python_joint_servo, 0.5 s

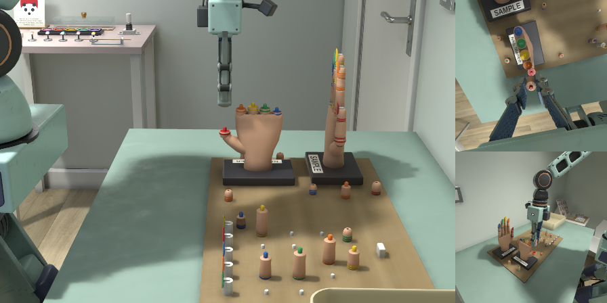R joints -37 24 9 107 -5 50 44, 363 324 184, 0 0 -100, 7 -100 0, 19. Torso joints 354. Base. Camera 456 -952 546, -6 93 -35, 100 7 0
arm.servo_j([-0.637, 0.416, 0.162, 1.864, -0.080, 0.867, 0.764])
arm.gripper.move(0.019)
torso.move(0.354)
base.move(0.000, 0.000, 0.000)

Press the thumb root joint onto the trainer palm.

arm.servo_j([-0.643, 0.472, 0.154, 1.891, -0.093, 0.784, 0.773])
arm.gripper.move(0.000)
